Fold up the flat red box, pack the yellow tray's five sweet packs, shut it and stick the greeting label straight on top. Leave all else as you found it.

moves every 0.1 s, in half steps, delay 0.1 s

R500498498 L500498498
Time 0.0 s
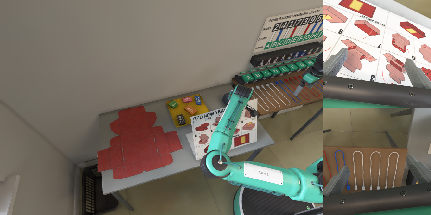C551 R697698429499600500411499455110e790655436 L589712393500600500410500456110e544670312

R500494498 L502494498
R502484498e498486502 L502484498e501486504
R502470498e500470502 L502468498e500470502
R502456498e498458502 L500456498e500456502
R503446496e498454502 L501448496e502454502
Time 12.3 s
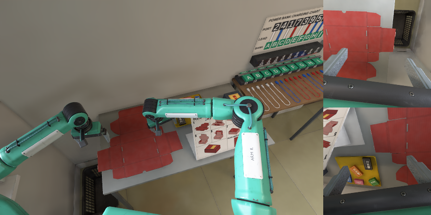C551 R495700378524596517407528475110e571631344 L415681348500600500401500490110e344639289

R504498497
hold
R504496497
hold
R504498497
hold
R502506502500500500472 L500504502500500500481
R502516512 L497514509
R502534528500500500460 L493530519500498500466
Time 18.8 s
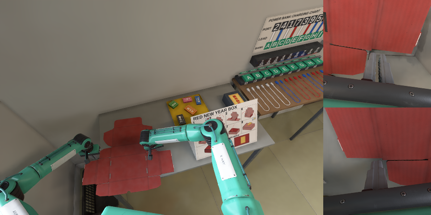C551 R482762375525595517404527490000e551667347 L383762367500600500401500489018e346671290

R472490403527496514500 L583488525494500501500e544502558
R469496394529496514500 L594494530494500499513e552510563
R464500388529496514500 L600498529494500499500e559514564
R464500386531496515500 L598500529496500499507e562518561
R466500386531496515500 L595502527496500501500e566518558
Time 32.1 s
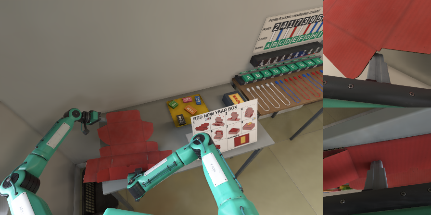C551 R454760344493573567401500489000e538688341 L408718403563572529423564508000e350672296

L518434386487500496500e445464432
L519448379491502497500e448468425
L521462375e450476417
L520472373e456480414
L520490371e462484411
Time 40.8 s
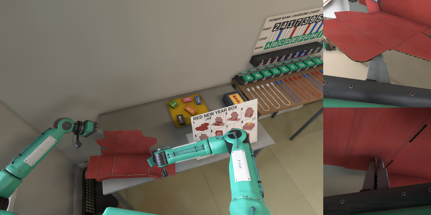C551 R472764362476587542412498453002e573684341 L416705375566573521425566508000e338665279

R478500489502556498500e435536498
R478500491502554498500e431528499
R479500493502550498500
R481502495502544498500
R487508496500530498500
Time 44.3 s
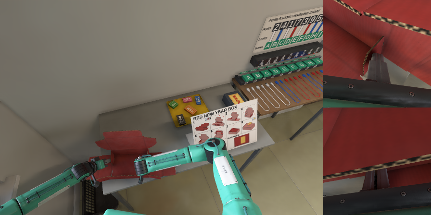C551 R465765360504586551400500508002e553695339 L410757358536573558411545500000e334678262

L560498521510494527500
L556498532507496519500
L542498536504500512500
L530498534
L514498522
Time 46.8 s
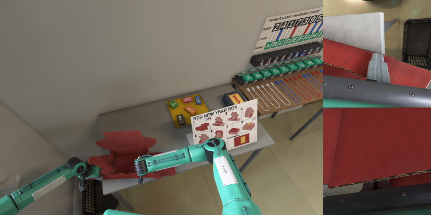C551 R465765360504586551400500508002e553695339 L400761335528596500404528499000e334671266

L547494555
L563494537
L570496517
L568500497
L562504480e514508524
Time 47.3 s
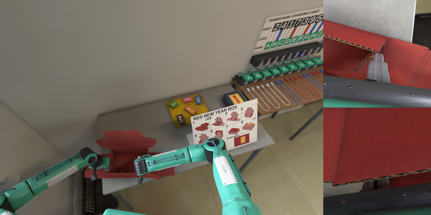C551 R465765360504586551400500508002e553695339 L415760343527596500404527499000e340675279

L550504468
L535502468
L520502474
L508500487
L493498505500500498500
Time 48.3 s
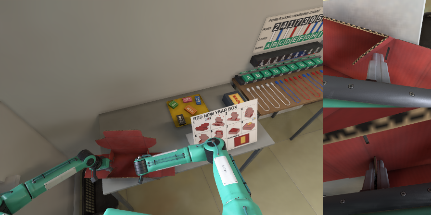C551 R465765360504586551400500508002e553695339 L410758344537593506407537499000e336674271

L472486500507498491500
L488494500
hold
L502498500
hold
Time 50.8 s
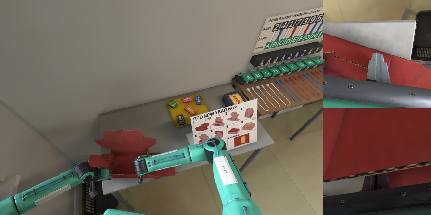C551 R465765360504586551400500508002e553695339 L414753327528595514404528501000e333670262

L441504487507498491500
L440502493507498491500
L455502497505498493500
L476500502
L492500501
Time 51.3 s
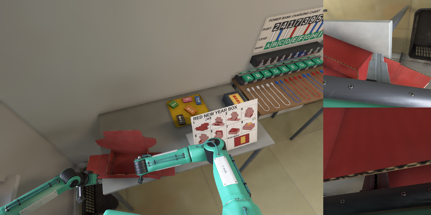C551 R465765360504586551400500508002e553695339 L402754326534592519406534500000e329666249

hold
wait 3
L502500500
L502502500
hold
hold
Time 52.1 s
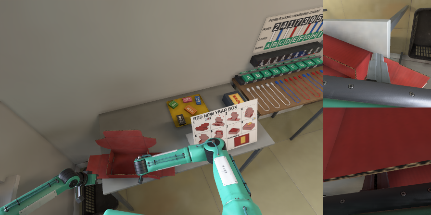C551 R465765360504586551400500508002e553695339 L401754326533592519406534500000e329666249

hold
R502514498492498499500 L487500518502500498500
R502512498 L469502537505498493500
R502506498490498500500 L453506558506496489500
R502502498490498500500 L439506573508496487500
R502500498492500499500 L432506582508496487500
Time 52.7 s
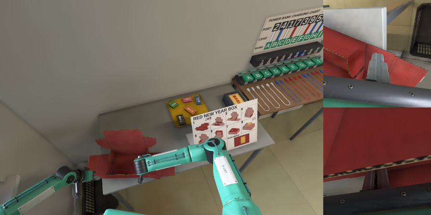C551 R465765360504587549400500508002e554695339 L394756335539590522408540500000e330667251

R502498498494500501500 L432506580508496487500e507510531
L432508572510496486500
L429512562512494486500
L428518542514492488500
L431524525516490487500
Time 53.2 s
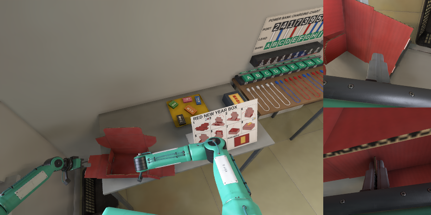C551 R465765360504589546400500508002e554695339 L375759354549581531414552500000e331671255

L449532512514492486500
L471542509512494484500
L495550505507494483500
L514552500505494481500
L534542497503496483500
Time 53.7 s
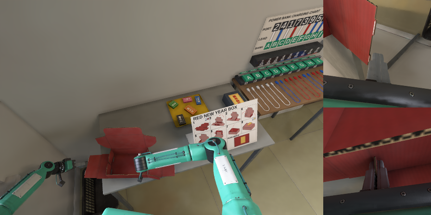C551 R465765360504589546400500508002e554695339 L366770358558569542423564500000e334681256

L544532497501498484500
L542520499500500488500
L534510499501500492500
L522494499501500496500
L514478498499502496500
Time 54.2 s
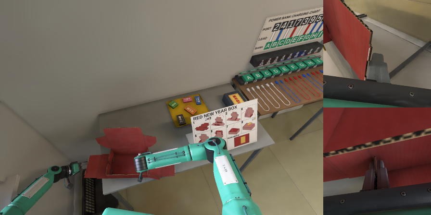C551 R465765360504589546400500508002e554695339 L375776358566562544431573500000e336688257

L510458498
L512444498498502498500
L514436500
L514434500
L516436499
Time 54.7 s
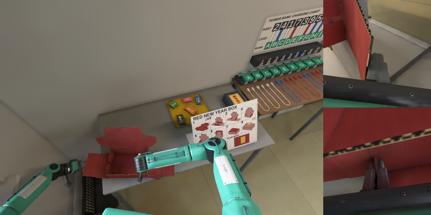C551 R465765360503589546400500508002e554695339 L378764358567561542433574500000e333680254

L522438499
L528440500498502498500
L532442499498502500500
L540444500500502502500
L550446498501502504500
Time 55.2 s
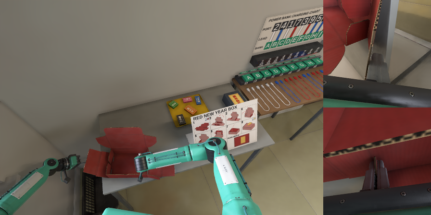C551 R465765360503589546400499508002e554695339 L384748358567562541432574500000e331674252

L559450499499500508500
L567452499500500512500
L575460498502500514500
L579470500503500516510e503484530
L577486498501498518507
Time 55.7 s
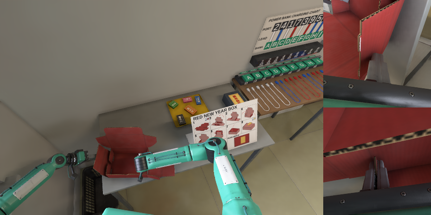C551 R465765360503589546400499508002e554695339 L401737357561568541425566501000e331669255

L571498499501498520500
L554508497501500520500
L532508499501500516521
L514510498500500510500
R502502498502500498500 L504510499501500504540
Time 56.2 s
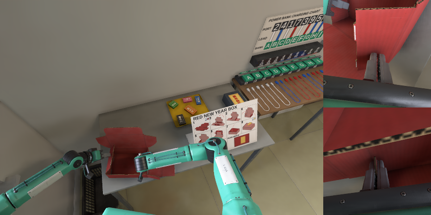C551 R465765360503589546400499508002e554695339 L414738357548577542415553500016e333669263

R502502498504500497500 L498516498
R502502498506498499500 L496520499500500500514
R500502498 L493526497498500502500
R500502498504500499500 L498530498499500506496
L502540498500500510500
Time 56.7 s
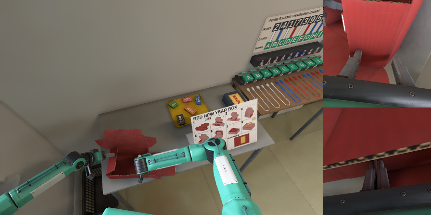C551 R465765360504587549400500508002e554695339 L413743357547577542415552501059e333671264

L506548499500500514480
L502554498500500522500
L497556496498500529500
L495552497499500535500
L493540497500500538500e520516539
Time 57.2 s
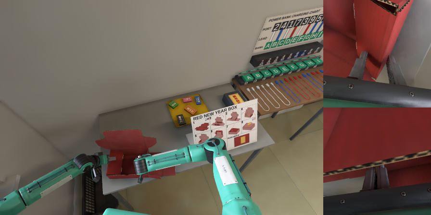C551 R465765360504587550400500509002e553695339 L413755358533585542407536501038e337676270

L495534497500500538500
L498528498500498536500
L500524498499498531500
L500516498500500522478
L496508499500500514500
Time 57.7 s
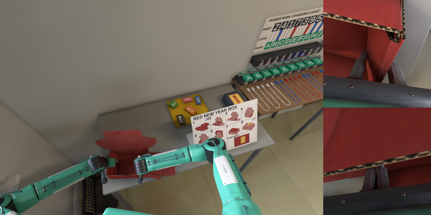C551 R465765360504587550400500508002e553695339 L412763357506590542400507501037e342680279

R502500498 L489504498499500508478
L489504498499500506500
L491506497499500508500
hold
L500506498500502502500
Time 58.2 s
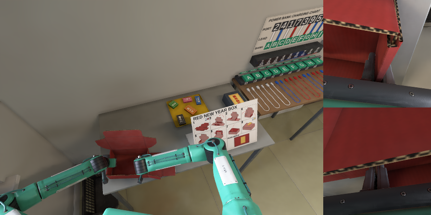C551 R465765360504587550400500509002e553695339 L410763357500591542400500500009e342680279

hold
hold
hold
R500500500498500500512
R500498498498500500520
R501490496 L502510498
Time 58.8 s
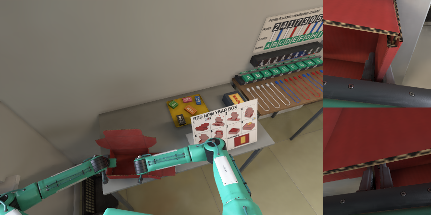C551 R465765360504587549400500509022e553695338 L410763357500591542400500500009e342680279

R500478490e499486508 L501516496502500500500
R500456476e502480510 L503522495504500499500
R500436462498498502490e508476511 L503530493504500499500
R506428448491494509500e530476509 L503530491
R513432439484490517489e551482504 L503530491502500500500
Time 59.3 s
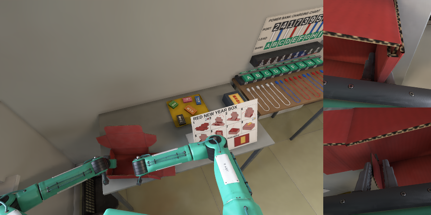C551 R465753352500588547400497506012e556691341 L410764357500589545400500499010e342682279

R517442443483488519500e559486501 L503528491
R514456451484488517497
R505476455484492513500
R494490448482496511495
R485502430476496512500
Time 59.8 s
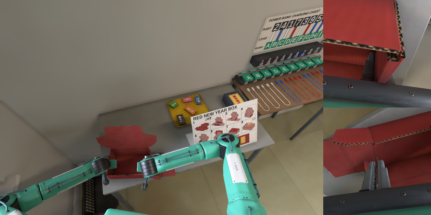C551 R467744338484593533401483499000e567690340 L410765357500590544400500499009e342682279

R481508420472494515500e506530485
R479528434476494514500e505534483
R482544462483496511500e505536481
R486544490489498506500e506528485
R492530511495500505500e505514491
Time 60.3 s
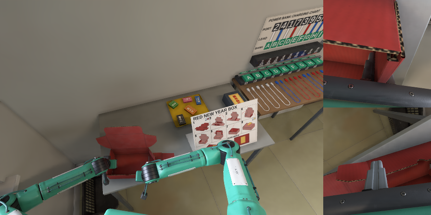C551 R462752325474595514404473500000e568699336 L410765357500590544400500499009e342682279

R498514525498500502500
R500504528
R500498526
R499500520
hold
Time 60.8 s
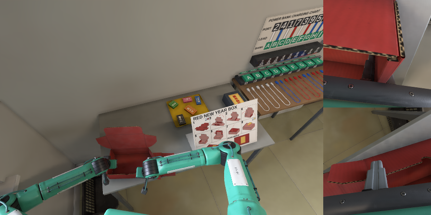C551 R462754331473595513404472500000e569698335 L410765357499590544400500499009e342682279

R501498508
hold
hold
hold
R512502496500500500500 L503522493502502500496
R526506488496498501500 L503518491
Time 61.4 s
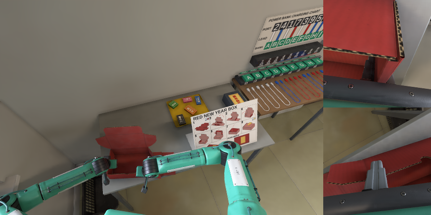C551 R462754331473595513404472500000e570698335 L410765357499590544400500498009e342682279

R544514473492496499500 L503516491502500500500
R555520467490496500500 L503514491
R561526476488494500500e562498482 L503512493
R562530496486496500500e560492482
R549522527490498500500 L503512493
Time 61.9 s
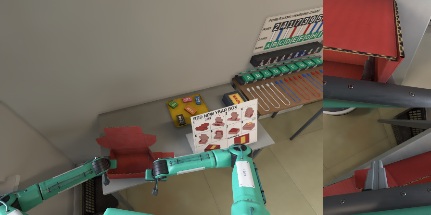C551 R476760327472596502404472499000e584699331 L410765357499590544400500498009e342682279

R530512550494498499500
R506496564
R484486565500500500500
R462478557
R448476543e448486527
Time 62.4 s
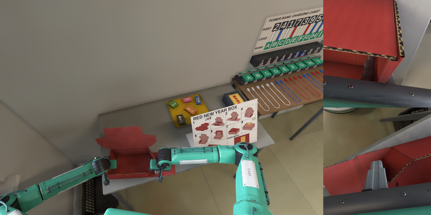C551 R476759341473596499404473499000e583695333 L410765357499590544400500498009e342682279

R437476524e439488526
R434482506
R439490487
R447498474
R460502466
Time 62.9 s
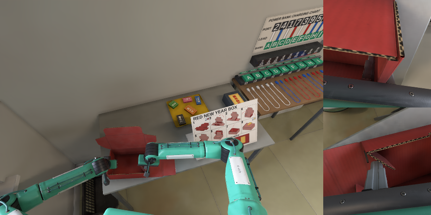C551 R460755342473596499404473499000e568695337 L410765357499590544400500498009e342682279

R472504466
R486502478
R499502492500500502500
R517500516501500504500
R536500533503500506500
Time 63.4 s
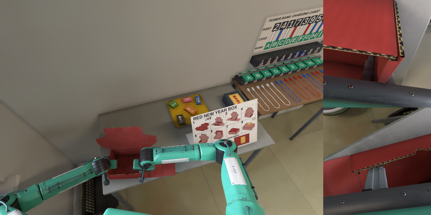C551 R458756339472596500404472499000e566697337 L411765357499590544400500498009e342682279

R556500536506502513500e575492488
R573500529511506518500
R587500525518510523500
R589502524527512528500
R577504540533518531500
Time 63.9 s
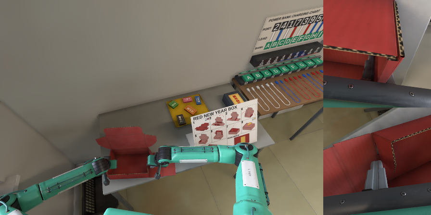C551 R477757347456588515411455499000e593697328 L411765357499590544400500498009e342682279

R554502556539522530500
R513502559538522520500
R473502547534522509500
R439502524529518493500e424556506
R424500504527516478500e393548525
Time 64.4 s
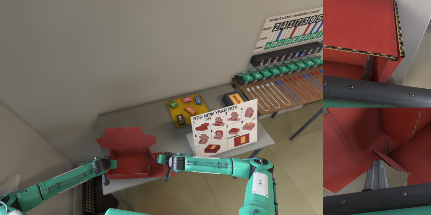C551 R478757359451572549417444499000e596709318 L410765357498590544400500497009e342682279

R421498500523512468500e374532536 L504512497504502499500
R424500504517510467500e369518539
R432498515512506472500e384504535
R443496525509504478500e407496527
R458496531e438490520
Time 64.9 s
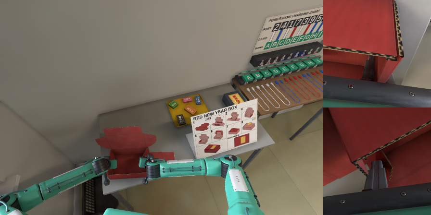C551 R460757363474574562405467499000e567713326 L410765357499590544400500498009e342682279

R473498531501500496500
R487498522
R497496507
R515494481496498503500
R535492464492498503500
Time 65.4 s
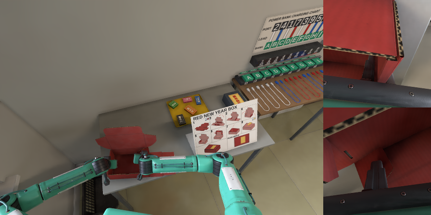C551 R457757366474574562405469498000e564712328 L410765357499590544400500498009e342682279

R556494459487496506500
R568496467481494507500e583488489 L502512498
R562498480479492507500e578478494
R543498493481492507500
R524498498488496504500
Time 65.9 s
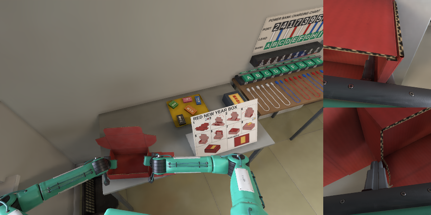C551 R471756359467581548407463498000e582709325 L411765357499590544400500498009e342682279

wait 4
R500500500
hold
R500500500
hold
R500500500
hold
R504498499
R518490497501500504500
